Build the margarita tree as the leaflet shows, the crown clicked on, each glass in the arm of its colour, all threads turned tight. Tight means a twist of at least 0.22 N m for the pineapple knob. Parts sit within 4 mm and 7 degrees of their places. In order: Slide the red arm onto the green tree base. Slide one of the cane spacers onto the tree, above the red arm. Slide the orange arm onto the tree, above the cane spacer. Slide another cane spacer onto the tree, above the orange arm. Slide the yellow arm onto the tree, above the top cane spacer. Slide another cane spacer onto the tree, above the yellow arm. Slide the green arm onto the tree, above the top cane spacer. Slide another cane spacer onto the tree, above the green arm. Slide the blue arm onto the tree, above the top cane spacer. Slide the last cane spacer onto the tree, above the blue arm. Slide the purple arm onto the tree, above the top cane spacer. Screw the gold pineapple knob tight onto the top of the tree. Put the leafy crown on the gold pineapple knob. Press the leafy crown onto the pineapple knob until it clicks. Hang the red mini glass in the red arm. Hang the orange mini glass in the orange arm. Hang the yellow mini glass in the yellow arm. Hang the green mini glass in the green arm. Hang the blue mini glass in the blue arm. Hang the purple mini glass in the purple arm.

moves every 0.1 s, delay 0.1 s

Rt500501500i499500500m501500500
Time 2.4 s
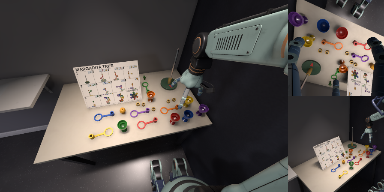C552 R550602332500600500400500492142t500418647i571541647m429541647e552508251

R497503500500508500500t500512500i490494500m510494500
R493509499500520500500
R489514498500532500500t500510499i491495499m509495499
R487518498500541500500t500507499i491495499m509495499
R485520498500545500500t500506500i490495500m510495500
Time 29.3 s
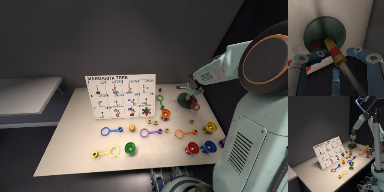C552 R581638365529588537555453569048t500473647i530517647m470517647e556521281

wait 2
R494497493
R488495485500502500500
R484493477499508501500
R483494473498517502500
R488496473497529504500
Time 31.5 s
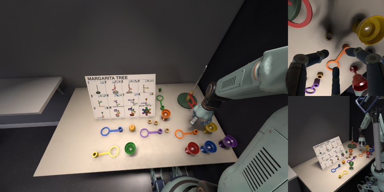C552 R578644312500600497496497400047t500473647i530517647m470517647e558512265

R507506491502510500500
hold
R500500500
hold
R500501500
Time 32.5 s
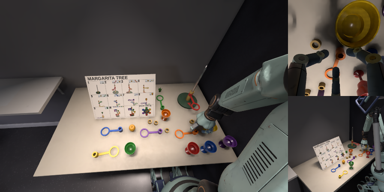C552 R581654308500600499484499401047t500473647i530517647m470517647e561516271

R500517500
R500510500
hold
hold
R500500500
Ri492495500m508496500
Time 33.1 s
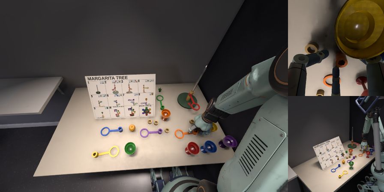C552 R581659308500600499484499401047t500473647i530517647m470517647e563518276

Ri487493500m513493500
hold
hold
Ri494497499m506497499
Ri492497498m508496498
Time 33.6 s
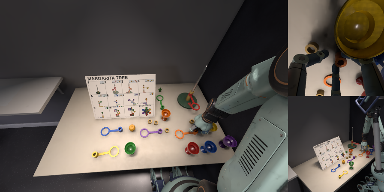C552 R581659308500600499484499401032t500473647i520510648m480510648e563518276

Ri489496496m511496497
Ri487497495m513496496
Ri485498494m515497495
Ri483500492m516498493
hold
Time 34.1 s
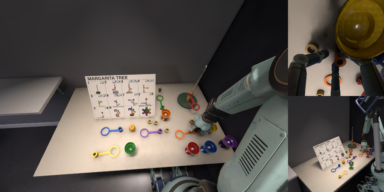C552 R581659308500600499484499401029t500473647i519508647m482509648e563518276

hold
R500491500
R500480500
R499470501500499500500
R498462505500496500500
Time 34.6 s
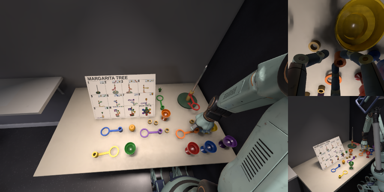C552 R581649309500600500485500401029t500473647i518508646m481509647e560514269

R496454512500490500500
R494449518500482500500
R494449523500470500500
R495451525500461500500
R497456525500456500500
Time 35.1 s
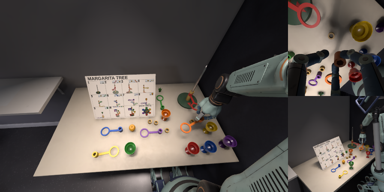C552 R578625318501600500527500404029t500473647i518508646m481509647e554509254

R499460525499454500500
R500463524499454500500
R501464524500454501500
R502463526500454501500
R503461528500454500500
